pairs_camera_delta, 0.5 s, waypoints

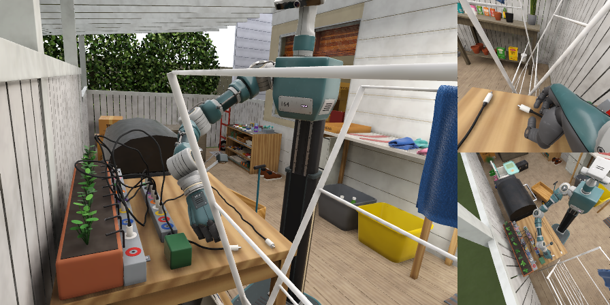R -13 221 724, 38 87 32, 20 26 -94, 10, tips 18 29 106, 18 65 108, 6 44 75, -10 40 66, -21 39 59. Base. Camera 421, 6 -97 -25

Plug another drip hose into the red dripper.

position x=+2 y=-1 z=-6 rotation rx=+0.1 ry=-0.3 rz=+0.0 grip=-1 thumb thumb_x=+0 thumb_y=+0 thumb_z=+1 index index_x=+0 index_y=+0 index_z=+0 middle middle_x=+0 middle_y=+0 middle_z=+0 ring ring_x=+0 ring_y=+0 ring_z=-1 little little_x=+0 little_y=+0 little_z=+0 | base forward=+0 left=+0 turn_left=+0.0
